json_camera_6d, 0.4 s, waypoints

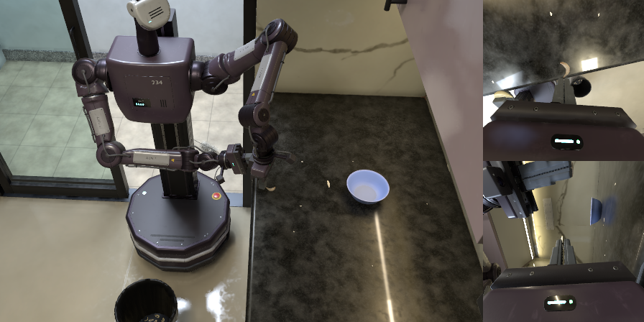R 76 -11 1631, 94 -5 -33, 27 69 67, 4. L 70 78 1554, 1 71 70, -36 66 -66, 0. Camera 2140, 0 -68 -73
{"right": {"position": [0.076, -0.011, 1.631], "rotation": [-0.191, 0.720, -0.667, 0.273, 0.692, 0.669], "gripper": 0.004}, "left": {"position": [0.070, 0.078, 1.554], "rotation": [0.933, 0.248, -0.260, -0.360, 0.658, -0.661], "gripper": 0.000}}

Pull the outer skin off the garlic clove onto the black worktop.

{"right": {"position": [0.077, -0.011, 1.631], "rotation": [-0.191, 0.719, -0.668, 0.274, 0.693, 0.667], "gripper": 0.005}, "left": {"position": [0.058, 0.131, 1.594], "rotation": [0.821, 0.416, -0.391, -0.571, 0.602, -0.558], "gripper": 0.005}}
